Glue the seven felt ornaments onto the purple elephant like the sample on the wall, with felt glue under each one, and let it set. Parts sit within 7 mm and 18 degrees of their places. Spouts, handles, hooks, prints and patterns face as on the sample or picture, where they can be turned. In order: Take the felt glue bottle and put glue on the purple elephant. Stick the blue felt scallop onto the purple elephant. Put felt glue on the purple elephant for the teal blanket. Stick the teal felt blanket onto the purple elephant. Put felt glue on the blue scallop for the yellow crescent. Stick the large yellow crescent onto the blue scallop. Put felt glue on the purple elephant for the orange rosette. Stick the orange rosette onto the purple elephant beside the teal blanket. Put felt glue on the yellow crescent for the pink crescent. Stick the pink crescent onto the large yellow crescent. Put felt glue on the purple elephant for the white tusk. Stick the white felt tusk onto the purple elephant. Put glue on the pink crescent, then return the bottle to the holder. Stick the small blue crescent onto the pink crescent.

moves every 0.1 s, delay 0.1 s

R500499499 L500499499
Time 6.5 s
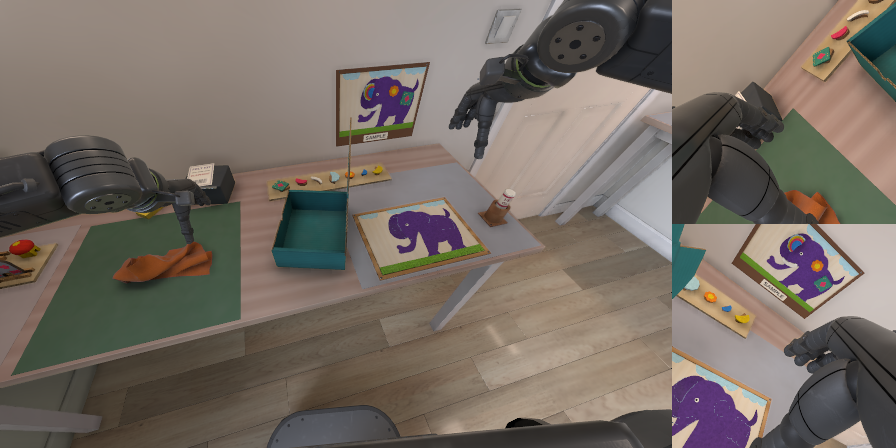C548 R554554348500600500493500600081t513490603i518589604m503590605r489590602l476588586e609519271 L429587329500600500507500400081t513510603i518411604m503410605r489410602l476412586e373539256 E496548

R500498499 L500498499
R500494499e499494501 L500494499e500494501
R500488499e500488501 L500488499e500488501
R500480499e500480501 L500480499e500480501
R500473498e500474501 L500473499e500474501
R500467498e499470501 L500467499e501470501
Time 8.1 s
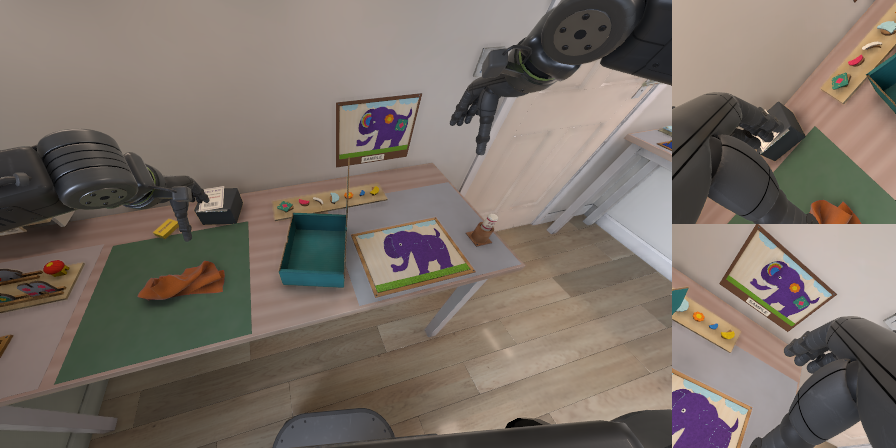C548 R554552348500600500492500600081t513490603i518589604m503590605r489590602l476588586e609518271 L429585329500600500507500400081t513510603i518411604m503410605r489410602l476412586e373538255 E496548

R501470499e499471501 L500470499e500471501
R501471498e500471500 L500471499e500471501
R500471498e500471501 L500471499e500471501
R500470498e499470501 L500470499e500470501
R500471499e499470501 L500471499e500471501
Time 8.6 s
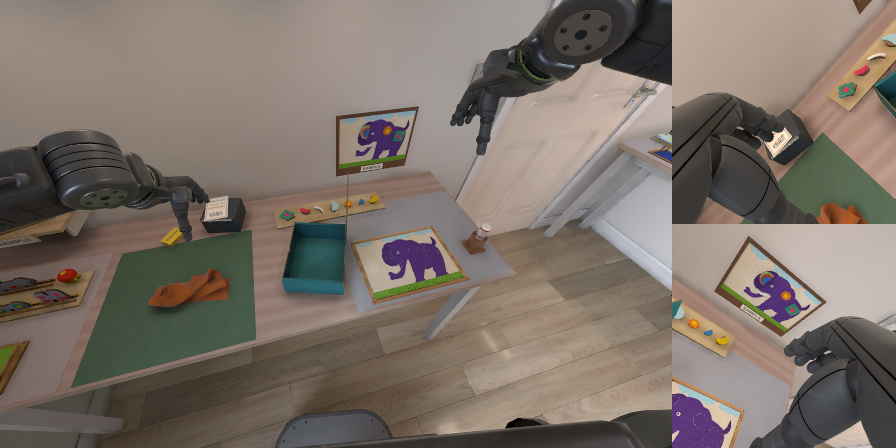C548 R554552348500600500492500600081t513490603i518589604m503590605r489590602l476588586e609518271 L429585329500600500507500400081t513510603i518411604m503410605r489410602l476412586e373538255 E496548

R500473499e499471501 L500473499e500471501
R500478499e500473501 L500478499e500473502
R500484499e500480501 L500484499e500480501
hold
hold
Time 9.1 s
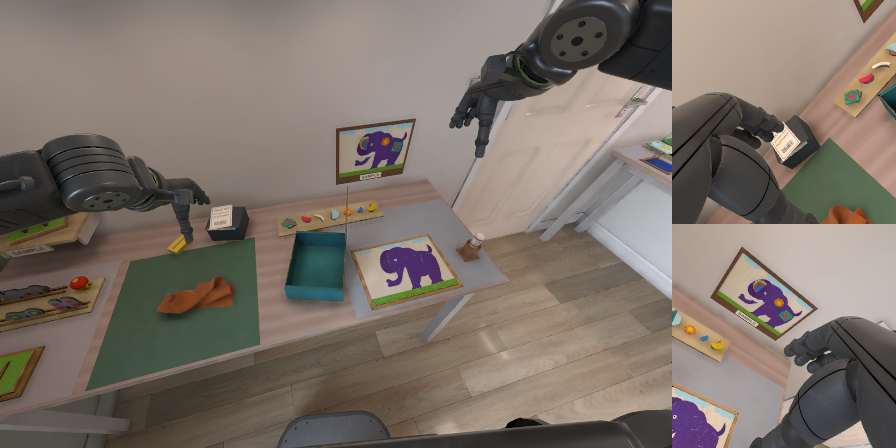C548 R554554348500600500493500600081t513490603i518589604m503590605r489590602l476588586e609518271 L429586329500600500507500400081t513510603i518411604m503410605r489410602l476412586e373539256 E496548

hold
hold
B501500499
B505499495
B511496487
B519493478
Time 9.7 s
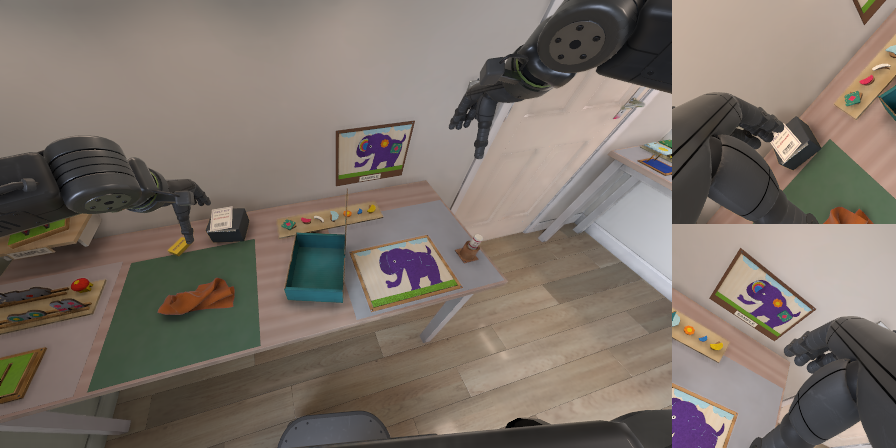C548 R554554348500600500492500600081t513490603i518589604m503590605r489590602l476588586e610519271 L429587329500600500507500400081t513510603i518411604m503410605r489410602l476412586e373539256 E496548

R502501502 B527491469
B534489462
B540486455
B545484449
B549482443
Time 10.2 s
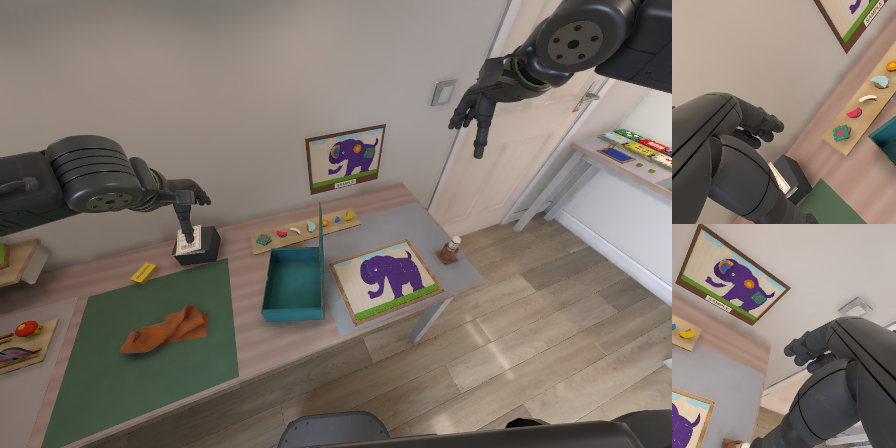C548 R554554348500600500492500600081t513490603i518589604m503590605r489590602l476588586e611518272 L429587330500600500507500400081t513510603i518411604m503410605r489410602l476412586e375539261 E496548

B553481439
B556479436
B558479433
B558478432
B558478433
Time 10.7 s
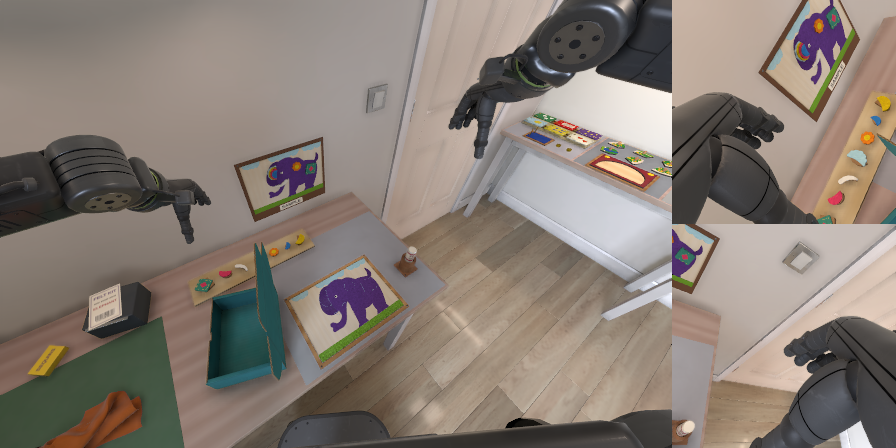C548 R554554348500600500492500600081t513490603i518589604m503590605r489590602l476588586e610518271 L429587329500600500507500400081t513510603i518411604m503410605r489410602l476412586e374539256 E496548

B556479435
B554480437
B551481441
B547483446
B542485451
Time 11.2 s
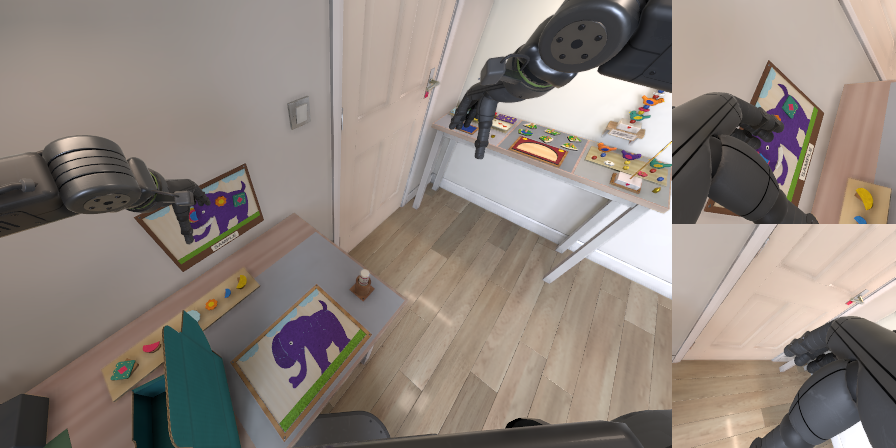C548 R554554347500600500492500600081t513490603i518589604m503590605r489590602l476588586e610518270 L429587329500600500507500400081t513510603i518411604m503410605r489410602l476412586e373539255 E496548

B537487458
B531490465
B523493474
L499499497 B516495482
B508497491
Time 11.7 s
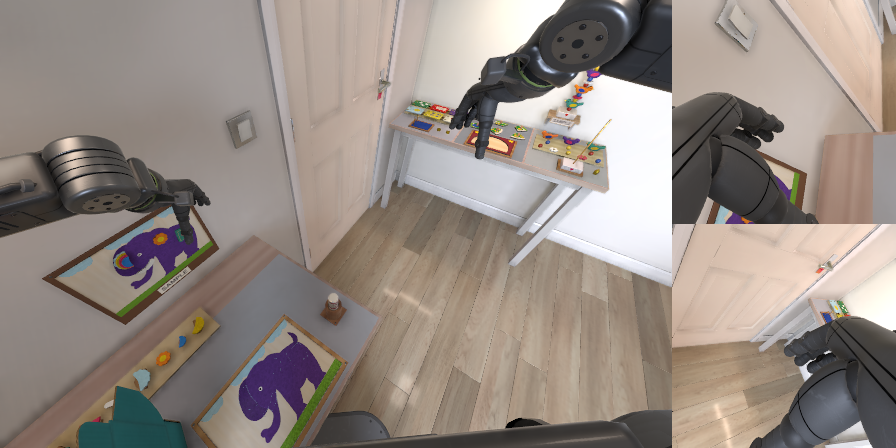C549 R554554347500600499492501600081t513490603i518589604m503590605r489590602l476588586e609518269 L429587328500600499507499400081t513510603i518411604m503410605r489410602l476412586e373539254 E496548

hold
hold
hold
hold
hold
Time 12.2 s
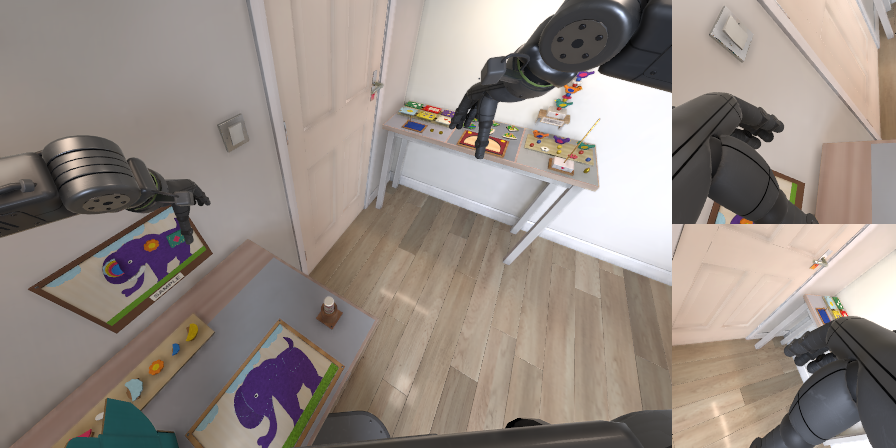C548 R554554348500600500492500600081t513490603i518589604m503590605r489590602l476588586e610518271 L429586329500600500507500400081t513510603i518411604m503410605r489410602l476412586e373539256 E496548

hold
hold
hold
hold
hold
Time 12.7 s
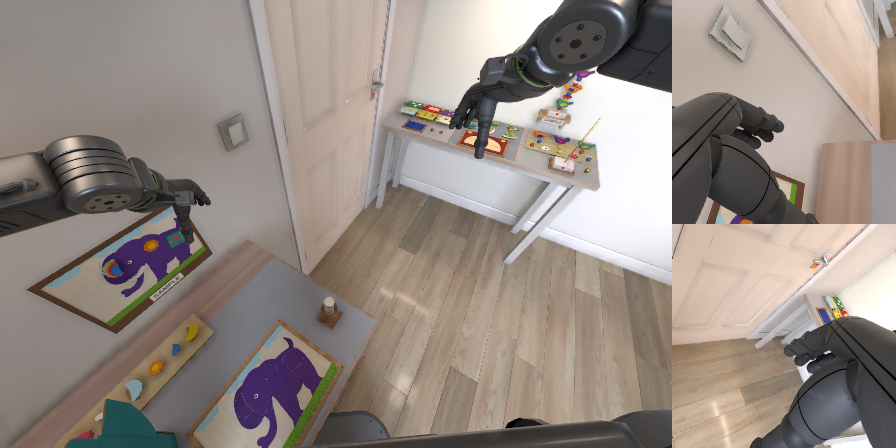C548 R554554348500600500492500600081t513490603i518589604m503590605r489590602l476588586e609518271 L429587329500600500507500400081t513510603i518411604m503410605r489410602l476412586e373539255 E496548

hold
hold
E509500
E531500
E563501
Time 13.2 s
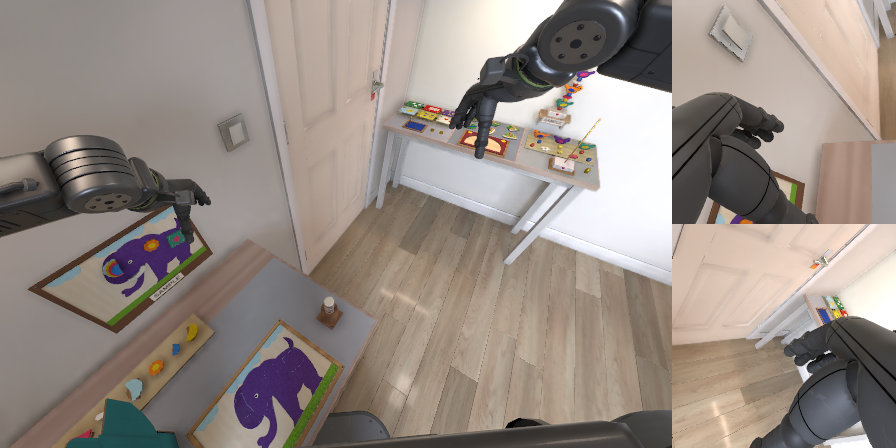C548 R554554348500600500493500600081t513490603i518589604m503590605r489590602l476588586e609518271 L429587329500600500507500400081t513510603i518411604m503410605r489410602l476412586e373539256 E496548

E597501
E625501
E643501
E648501
E640501
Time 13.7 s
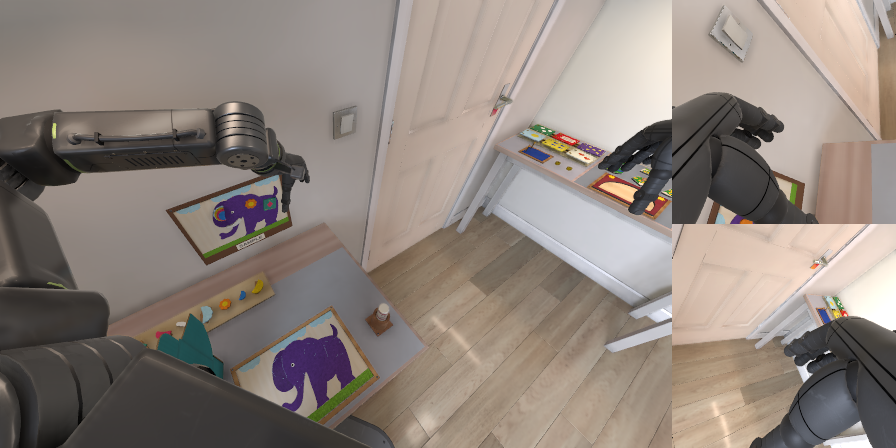C549 R604554307500600500540500592081t513490603i518589604m503590605r489590602l476588586e616518213 L484586349500600500460500408081t513510603i518411604m503410605r489410602l476412586e401539310 E524548

E619501
E587501
E551501
hold
hold
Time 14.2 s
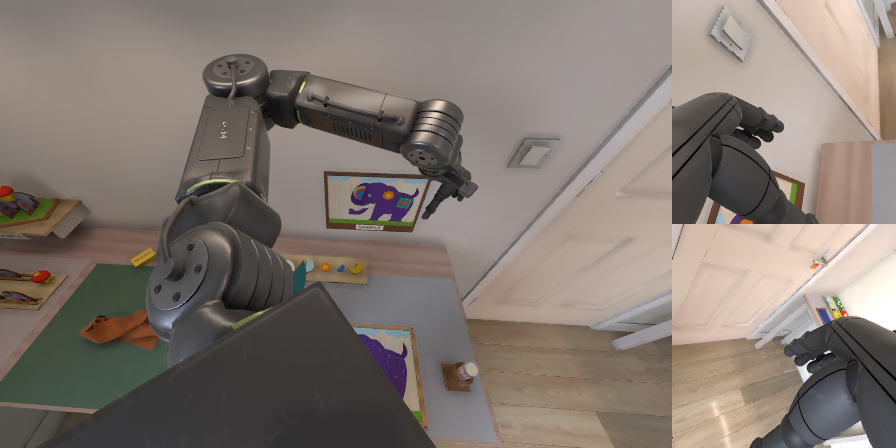C549 R630554235500600500584500554081t513490603i518589604m503590605r489590602l476588586e588518150 L553586336500600500416500446081t513510603i518411604m503410605r489410602l476412586e462538350 E557549

hold
hold
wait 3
Li499500500m500508500r500503501
Li497500500m500529494r500520500l501510505
Li496500500m501546476r501549484l504536503
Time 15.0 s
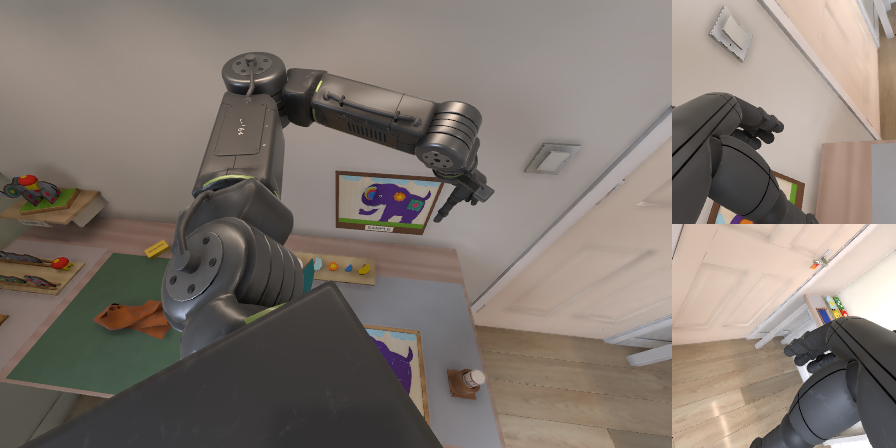C549 R630554231500600500586500552081t513490603i518589604m503590605r489590602l476588586e586518147 L557586334500600500414500449081t513510603i517411604m503416605r489412603l476412586e466538351 E559549

Li496500500m502541464r502550462l506553484
Lm502522468r502531458l504541461
Ll502517464
Ll500501480
Lm500500496r500500495l501500495
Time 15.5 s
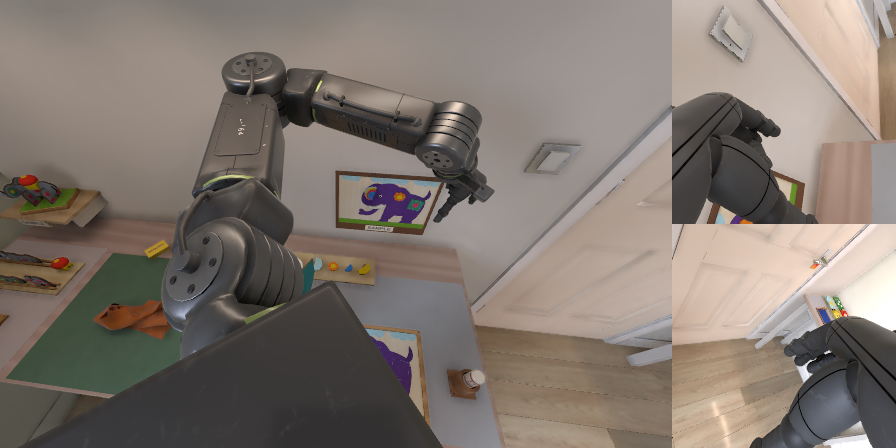C549 R630554231500600500586500552081t513490603i518589604m503590605r489590602l476588586e586518147 L557586334500600500414500449060t513511603i513412604m505463566r492467560l482468554e466538351 E559549

Ll500500497
Rr500497501 Ll500500499
Ri501500500m501500500r500480500l501490505
Ri502500500r501451484l504464503
Rm502500500r502450462l506447484
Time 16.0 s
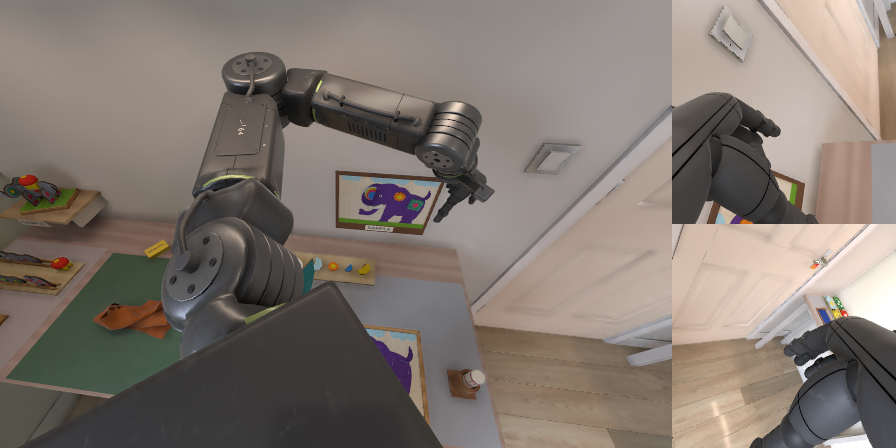C549 R630554231500600500586500552081t513490603i518589604m504590605r489575603l477581589e586518147 L557586334500600500414500449061t513511603i513412604m505463563r492467556l482468550e466538351 E559549

Rr502469457l504459461
Rr501491473l502483463
hold
Rl501500496
R498501500t500503501i500493501m500496500r500501496l500500498 L497500500
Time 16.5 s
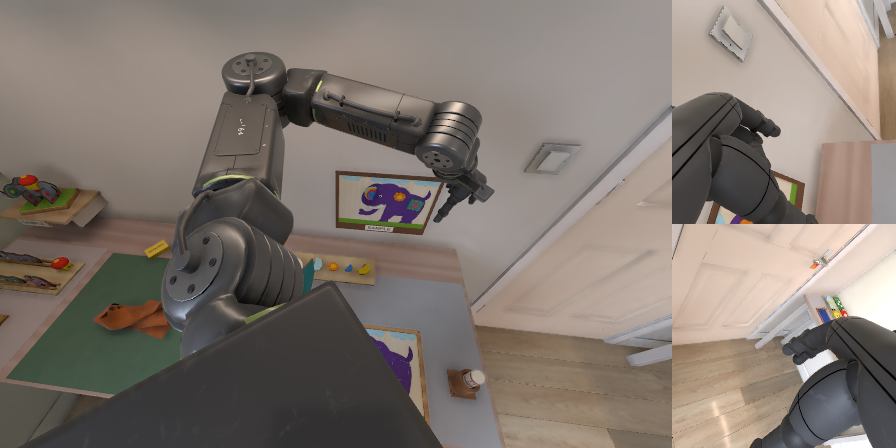C549 R630554231500600500586500552081t513489603i520589604m505590605r491533559l482532552e586518147 L557586334500600500414500449061t513511603i513412604m505463563r492467556l482468550e466538351 E559549

R494505503500499500500t500509501i500488501m500491500 L492501502
R489510507500496500500t500511501i500486500m500488500 L483504506500502500500
R482518512500490500500t500512500i500489500m500488500 L469509512500503500500
R476525516500484500500t500511500i500495500m500488500 L456514518500504500500
R472531520500479500500t500505500i500495500m500495500 L444520522500505500500
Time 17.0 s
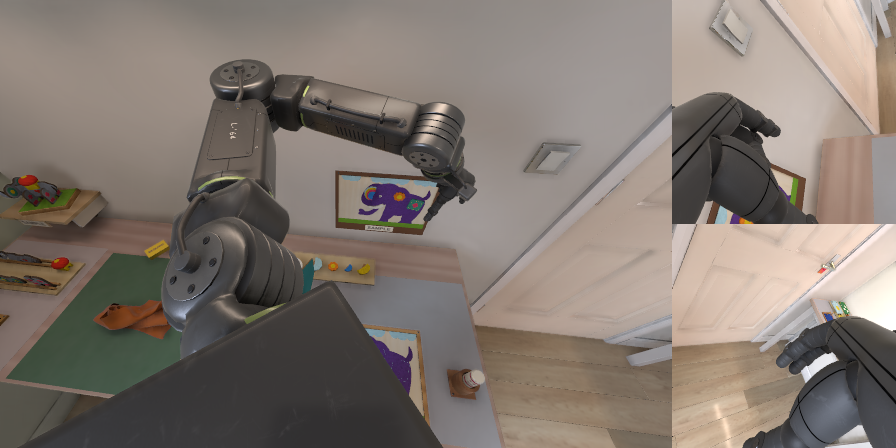C549 R626558234500600500583500556058t513503605i520572605m505575605r491534555l482532550e586519147 L551588336500600500413500450061t513511603i513412604m505463563r492467556l482468550e460541351 E559549

R470535521500476500500t500506500m500495500 L438524524500506500500
R469538522501474500500t500505500i500498500m500499500e508510505 L436527525500507500500
R469540522501473500500t499500500 L436529525500507500500
R470541521501473500500t500501500i500499500m500499500 L436531525500506500500e437534455
R471541521500473500500 L437532524500506500500e444531452
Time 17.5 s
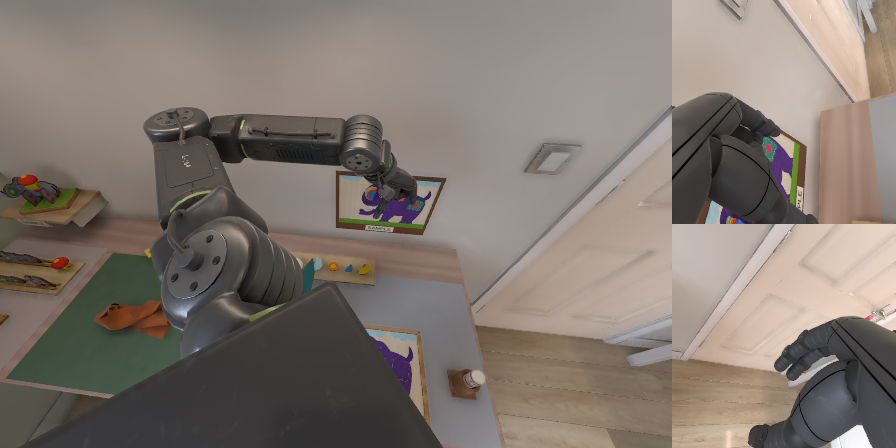C549 R616572242500600500560500580048t512509605i520569605m505570605r491534555l482532550e589523148 L528598346500600499409500458061t513511603i513412604m505463563r492467556l482468550e434554341 E559549

R471541521500474500500 L437533524500506501500
R471542521500474500500 L437534524501507501500
R471543520501474501500 L437534525501507501500
R472543520501473501500i500501500 L436533525501507500500e472510459
R473542519501473501500 L436532525501507500500e477509463
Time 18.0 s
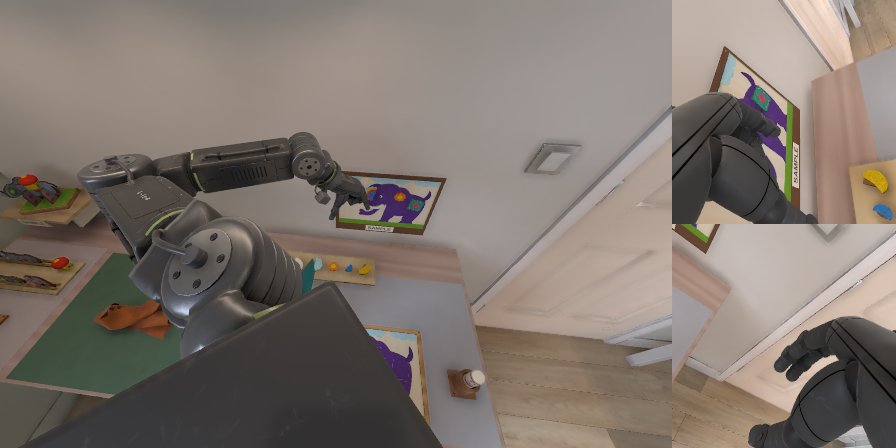C549 R604589251500600499527501596046t513510605i520568605m505569605r491534555l482532550e595527155 L503611356500600500406500466061t513511603i513412604m505463563r492467556l482468550e414564322 E559549

R473543519501473500500 L436531525500507500500e482512467
R473543519501474500500 L435529525501507500500e487512472
R474544519501474500500 L436527525501506500500e491511478
R474544519500474500500 L438524524501506501500e495511484
R475545518500474500500 L444520521500505501500
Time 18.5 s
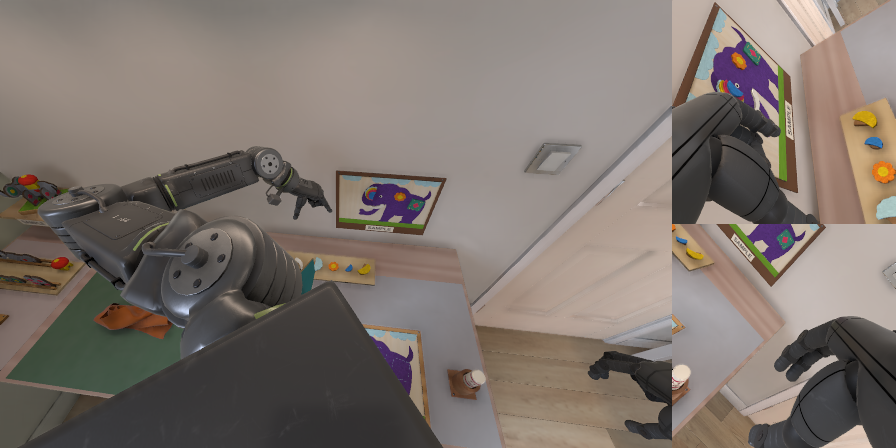C549 R594606259500600500491500600046t513510605i520569605m505569605r491534555l482532550e600534165 L478623366501600500403501474061t513511603i513412604m505463563r492467556l482468550e407568309 E559549

R475545518500474500500 L457514516500505501500
R476546517501474500500 L470509511
R477546516501473500500
R478546515501473500500e504540532 L492501502
R478547515501473500500e501541532
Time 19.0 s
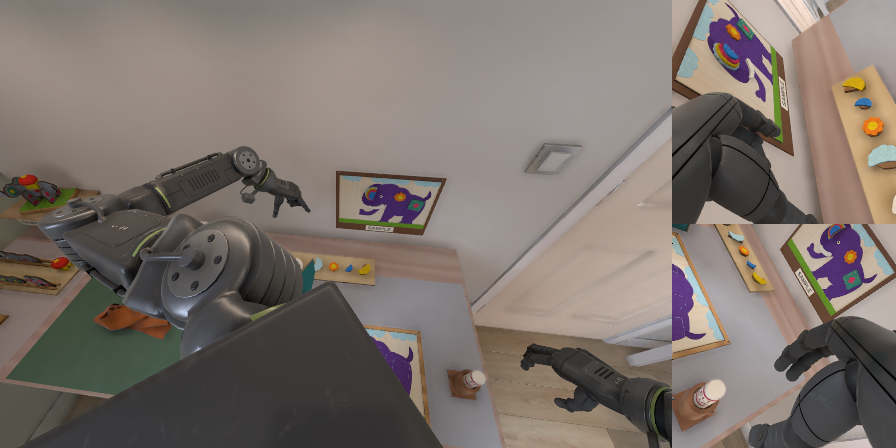C549 R585624266500600499457501590046t513510605i520569605m505569605r491534555l482532550e605546179 L464629372500600500402500479061t513511603i513412604m505463563r492467556l482468550e406571306 E559549

R479547514501474500500
R481546512501475500500
R485543509500478500500
R490536506500484500500
R494526503
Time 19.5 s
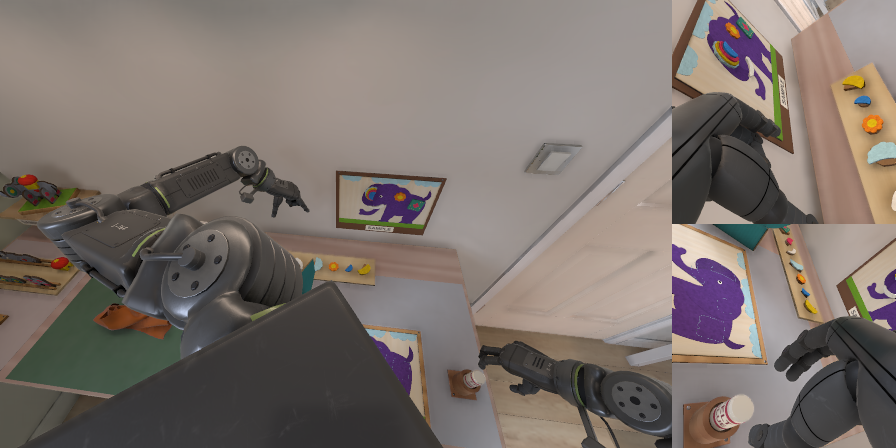C549 R578642272500600500429500571046t513510605i520569605m505569605r491534555l482532550e604563191 L464629372500600500402500479061t513511603i513412604m505463563r492467556l482468550e406571306 E559549

R497516501501496500500
hold
R499502499
hold
hold
hold
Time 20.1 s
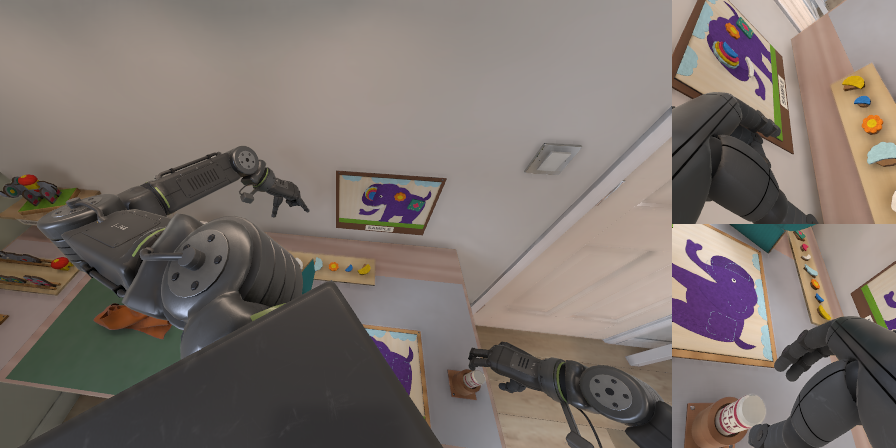C549 R576648272500600500425499566046t513510605i520569605m505569605r491534555l482532550e602569194 L464628372500600500402500479061t513511603i513412604m505463563r492467556l482468550e406571306 E559549

hold
R500499497 L500498498
L500498497
hold
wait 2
R500503500 L500501497501498500500
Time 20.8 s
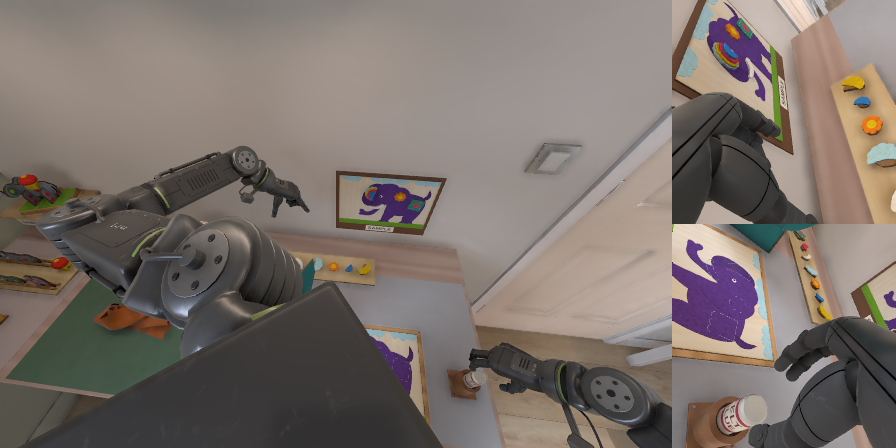C549 R576647272500600500425499567046t513510605i520569605m505569605r491534555l482532550e603569193 L464628372500600500402500479061t513511603i513412604m505463563r492467556l482468550e406571306 E559549

R500509500 L500504494501495500500
R500520501e496511508 L496510487502490500500
R500528501 L491515479503485501500t500497501i500503501e488493474
R499532500 L484521467504480501500t500492501i500508499e483478467
R499529499 L480523460504479501500t500490498i500512493e482461469
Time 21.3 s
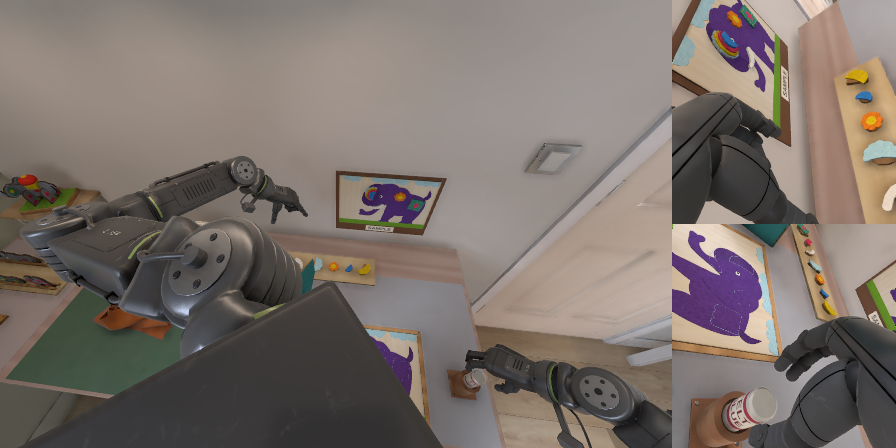C549 R577654273499600500425499566046t513510605i520569605m505569605r491534555l482532550e601572195 L463632368499600502405500468058t513509604i513414605m505463563r492467556l482468550e404571302 E559549

R499520499 L483518467503484501500t500489492i500512488e487452485
R500511499 L490509479502491500500t500489487i500510488e496450506
Lt500490489i501510493e502456520
L499501497t500488493i500503497e507461524
Rt500503500i500497500m500497500 L501503498t500493497i500503499e509466525
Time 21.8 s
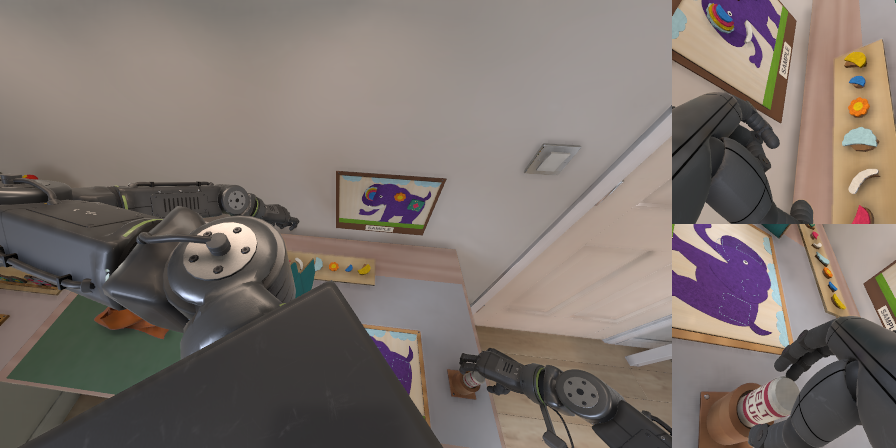C549 R577661273499600500425499567046t513510605i520569605m505569605r491534555l482532550e600577197 L458637359498600505412500453030t513491592i513434592m505463563r492467556l482468550e400554298 E559549

R500502498t500505500i500495500m500495500 L506512494501498500500t500497499i500503500e516471535
R500504498m500495500 L513523490502497501500t500501500i500501500m500500499
R500506498t500504500i500495500m500495500 L521534488t500502500i500501500
R500505499t500504500i500495500m500495500 L534542494500503500500t500501500i500501500
Rt500504500i500495500m500495500 L543547502499509499500t500498499i500504499m500500499r500499498l500499499
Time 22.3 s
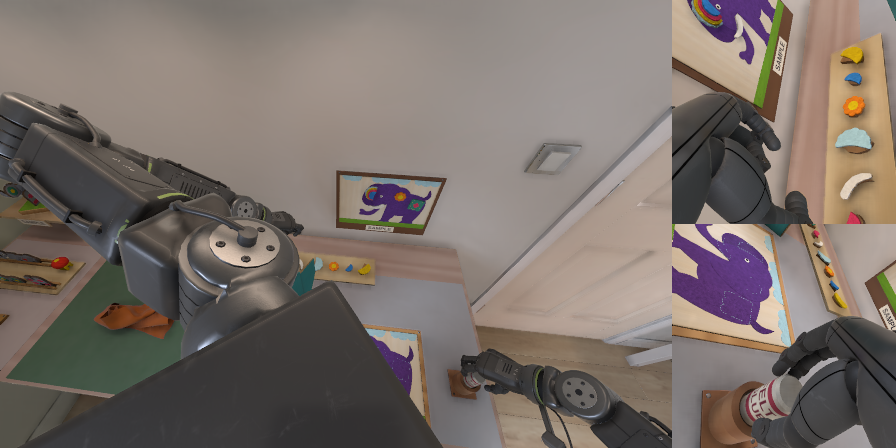C549 R577662273500600500425499567035t513515605i520563605m505563605r491534555l482532550e600578197 L462644358497600506413500451025t513487591i513436591m505463562r492467556l482468550e409540315 E559549

Rt500504500i500495500m500495500 L544545509498516499500t500501500i500501500r500500499e542535550
Rt500504500i500495500m500495500 L538540512498521499500t501500500m500500501
Rt500505500i500495500m500495500 L530535511498524499500t500497500i500502500m501500500
Rt500505500i500495500m500499500 L523533509497525499500t500498500i500499500m500500501l501500501
R500500499t500502500i500499500m500498500 L517530505497524500500i500501500l501500500
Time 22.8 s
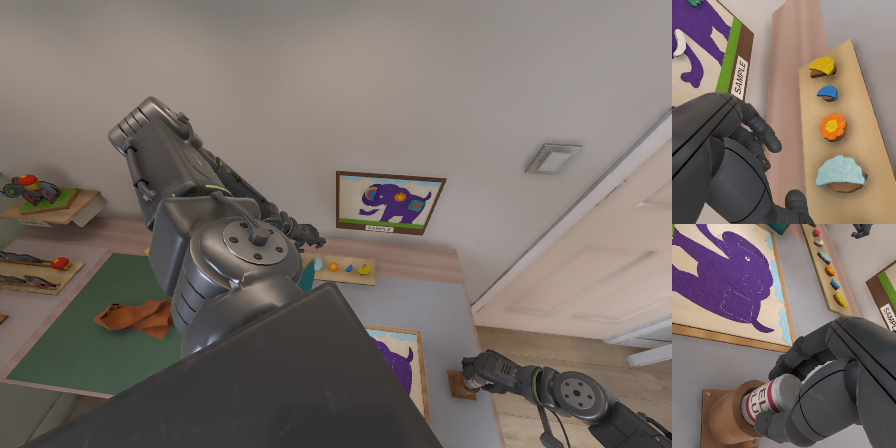C549 R576662273500600500425499567023t513520605i520556605m505557606r491534555l482532550e599578197 L477661361500600504404501472021t513485590i514439591m505463562r492467555l482467549e427550336 E559549

Rt500506498i500498499m500496498l501500499 L510527502496522500500i500499500
Rt501509498i500496499m500494498r500500497l501500498 L505520500497517501500
L501513499498512501500t500499500
Rl501500498 L500506498
R500498498i499497499r500500498l501500498
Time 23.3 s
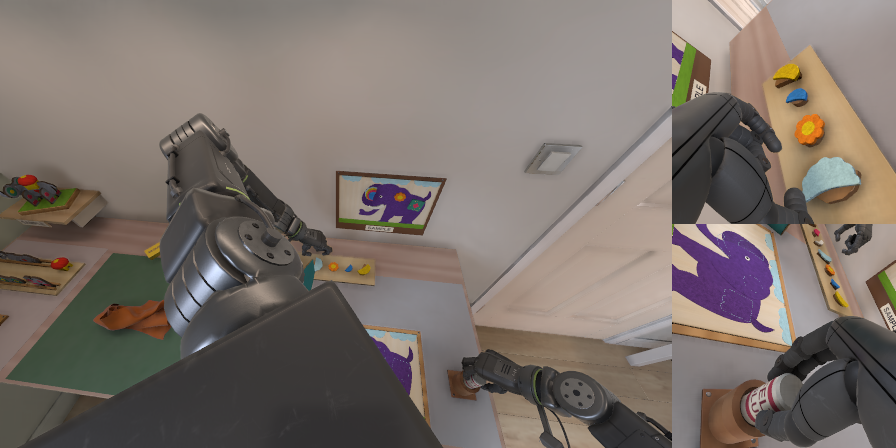C549 R576662273500600500425499567022t513521605i520555605m505556606r492534553l482532548e599578197 L481670362500600500400500497021t513484590i514438591m505463563r492467555l482467550e437559342 E559549

R500495498r500500498
R500489499r500500498l500500498
R500480499i499496499r500500498l500500498
R499472499t500509498r500500498
R499464499r500501498l500501498
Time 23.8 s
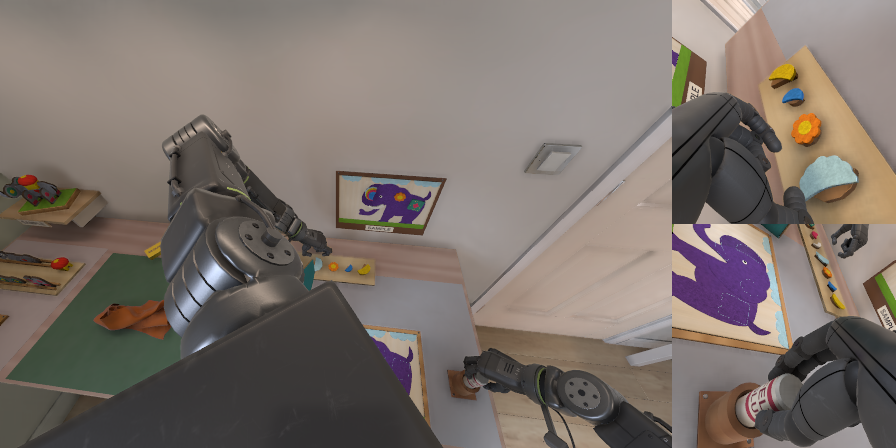C549 R576659273500600500425499566022t513521605i520555605m505556606r492533550l482533545e599577196 L481671362500600500400500499020t513483590i514438591m505463563r492467555l482467550e438559342 E559549

R499462499
R500467499e507476497
R500476499e505482499
R500486498r500501499l500501499e503489500
Re501496500
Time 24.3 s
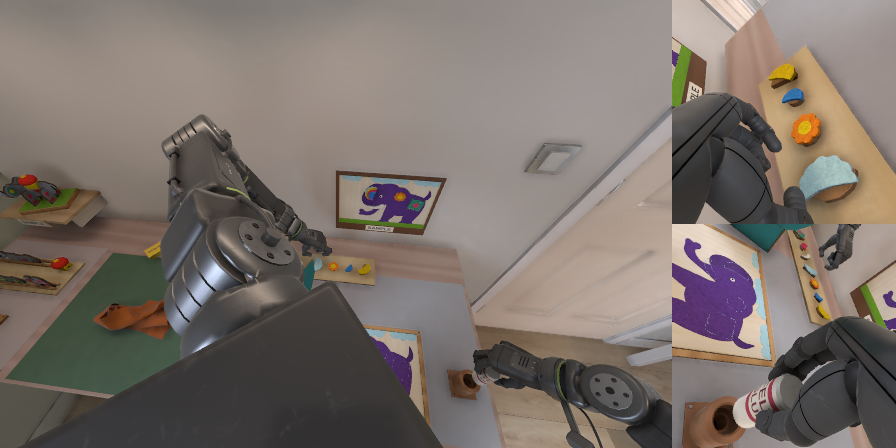C549 R576646273500600500425500567022t513521605i520555605m505556606r492534549l482534544e602568194 L481671362500600500400500499020t513483590i514438591m505463563r492467555l482467550e438559342 E559549

R499497498
hold
Rr500501499l500501500
hold
R498499499 L500501498
R493499501 L500504497
R484498503 L501509496
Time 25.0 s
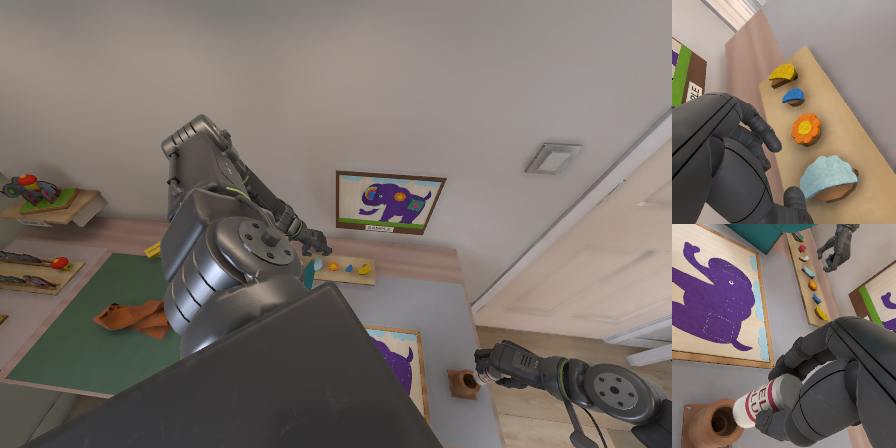C549 R576645273500600500425499567022t513521605i520555605m505556606r492536547l482535543e603567194 L481671362500600500400500499020t513483590i514438591m505463563r492467555l482467550e438559342 E559549

R470498508 L501516495
R456497512 L501521495
R443497516 L501522496
R435498517e491485546 L500520497
R431499518500499500500e486487552 L500515498
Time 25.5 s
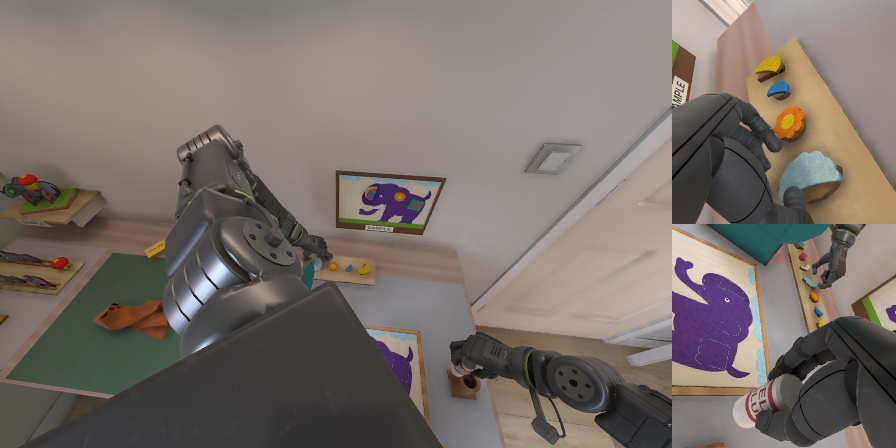C549 R562645277500600500425500567022t513521605i520555605m505556606r492536547l482535543e602565201 L481678361500600500400500499020t513483590i514438591m505463563r492467555l482467550e441564343 E559549

R430501517e483501547 L500511498t501496500i501504500
R429502517e481522536 L500506498t501495500
R429505517e477541529 Li501505500
R430507519 Lt500500501i500502500
R431511519 Lt500500499m500500499
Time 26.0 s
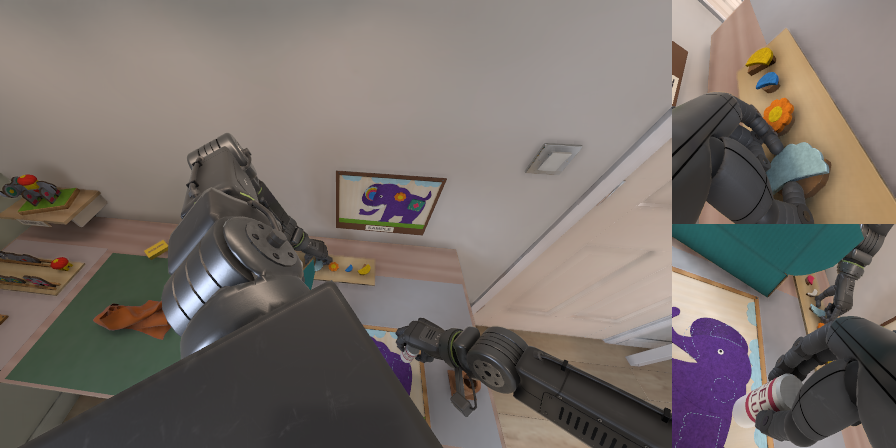C549 R535646284500600499424500566022t513521605i520555605m505556606r492536547l482535543e596567217 L481681360500600500400500499016t514480590i515441591m505463563r492467555l482467550e444568344 E559549

R432516519 Lt500498499i500504499m500500497r500500498l500500498
R435521518e458550524 Li500503499
R443528515e455558513 Lt500496499i500504499m500500497r500500497l500500498
R453532512e455560503 L500500499t500495499i501505499m500500497l500500498
R468532507e462550496 Lr500500498
